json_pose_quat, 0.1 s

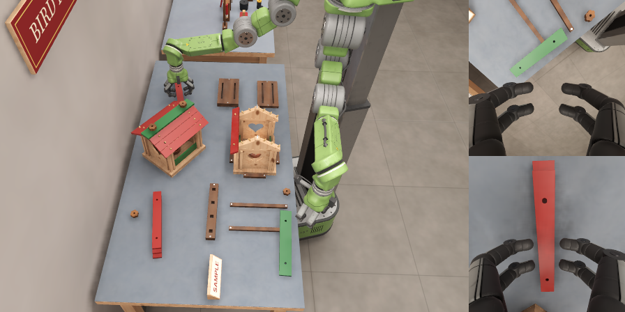R 549 -285 35, 0 0 -100, -100 4 0, 36, tips 18 -26 130, 18 26 130, -18 26 130, -18 -27 130. L 234 558 204, 0 1 -100, -82 -57 -1, 39, tips 18 28 131, 18 -27 131, -18 -27 130, -18 27 130. Base. Camera 629 1081 1254, -16 -60 -78, -97 23 1
{"right": {"position": [0.549, -0.285, 0.035], "rotation": [0.000, 0.693, -0.721, 0.000], "gripper": 0.036, "thumb": [0.018, -0.026, 0.130], "index": [0.018, 0.026, 0.130], "middle": [-0.018, 0.026, 0.130], "ring": [-0.018, -0.027, 0.130]}, "left": {"position": [0.234, 0.558, 0.204], "rotation": [0.003, -0.885, 0.466, 0.000], "gripper": 0.039, "thumb": [0.018, 0.028, 0.131], "index": [0.018, -0.027, 0.131], "middle": [-0.018, -0.027, 0.130], "ring": [-0.018, 0.027, 0.130]}, "base": [0.000, 0.000, 0.000]}

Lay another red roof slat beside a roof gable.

{"right": {"position": [0.550, -0.284, 0.033]}, "left": {"thumb": [0.018, 0.027, 0.131], "index": [0.018, -0.027, 0.130], "middle": [-0.018, -0.028, 0.130], "ring": [-0.018, 0.027, 0.131]}}
